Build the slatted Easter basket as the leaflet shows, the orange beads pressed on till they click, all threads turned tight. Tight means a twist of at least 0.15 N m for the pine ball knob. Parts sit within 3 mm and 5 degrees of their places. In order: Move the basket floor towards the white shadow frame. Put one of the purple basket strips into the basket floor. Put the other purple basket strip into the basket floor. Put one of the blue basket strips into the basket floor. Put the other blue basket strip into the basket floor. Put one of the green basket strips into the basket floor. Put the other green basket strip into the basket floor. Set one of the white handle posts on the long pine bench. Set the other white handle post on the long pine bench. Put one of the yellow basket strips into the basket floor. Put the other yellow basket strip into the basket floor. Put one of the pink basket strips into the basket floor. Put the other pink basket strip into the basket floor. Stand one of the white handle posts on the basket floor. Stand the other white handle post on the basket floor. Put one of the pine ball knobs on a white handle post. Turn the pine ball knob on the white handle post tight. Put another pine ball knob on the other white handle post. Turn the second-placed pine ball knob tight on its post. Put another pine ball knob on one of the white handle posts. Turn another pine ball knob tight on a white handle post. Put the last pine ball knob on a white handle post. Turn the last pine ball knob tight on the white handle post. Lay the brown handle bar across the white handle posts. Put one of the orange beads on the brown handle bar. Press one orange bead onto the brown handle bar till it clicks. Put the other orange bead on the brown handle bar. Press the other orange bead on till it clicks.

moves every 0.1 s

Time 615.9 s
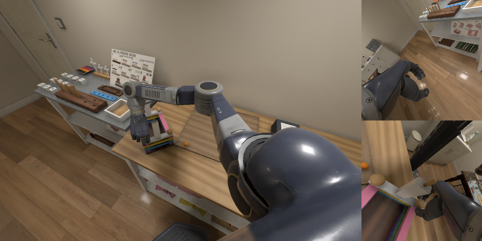C546 R456633346484598509531514406024t515527625i524566626m506567626r490540566l479539559e523569341 L365601243500600500570500428032t515477624i523430625m507430625r490460566l478461559e401606173 E466546

Rt501507498i499496498m500497498r500500499l500500499
Rt502512497i499495498m500495498r500500497l500500497
R501500500500507500500i499494498l501500497
R501500499500526500500r500500497
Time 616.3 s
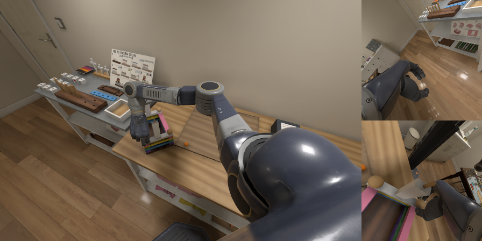C547 R456633346486598512521515403023t515529624i524565626m506567625r490540563l479539557e525569341 L365601243500600500570500428032t515477624i523430625m507430625r490460566l478461559e401606173 E466546

R501499499500543501500m500494498r500500497l501501498e532505503
R501499499500551501500l500500498
R501500499500553501500r500500497l500500498e539502500
R500500499500553501500r500500497l500500498
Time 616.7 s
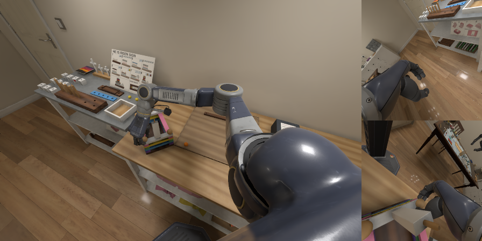C546 R456633345497598519449515416023t514529624i524566625m506567625r490540560l479539554e540571342 L365601243500600500570500428032t515477624i523430625m507430625r490460566l478461559e401606173 E466546

R500500500500552501500e531492498
R500499500500549501500r500501498l500501498
R500499501501545500500
R500500501501542500500e506475501
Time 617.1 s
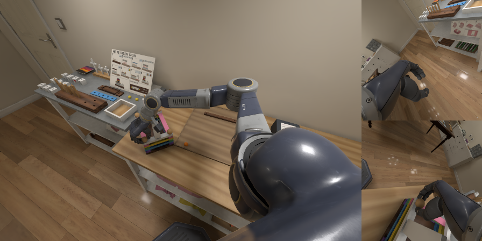C546 R456633345511598516406515470023t515529624i524566626m506567625r491541558l479540552e550566341 L365601243500600500570500428032t515477624i523430625m507430625r490460566l478461559e401606173 E466546

R501500501501540501500i499493498r499501499l500501499
R501499501501540501500e496486501
R501500501500540500500
R501500502500540500500r500501499l500501499
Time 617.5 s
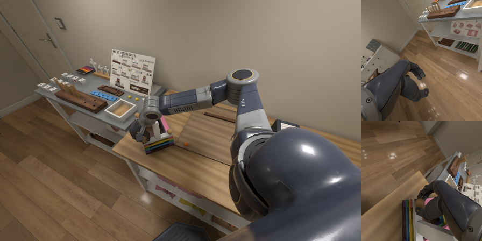C546 R456633345518598508406515529022t515529624i524566625m506567625r490541557l478541551e548559342 L365601243500600500570500428032t515477624i523430625m507430625r490460566l478461559e401606173 E466546

R501500502501543500500
R501500502501549500500e471501503
R501500502502552499500e463501502
R501500502503553498500e457502499
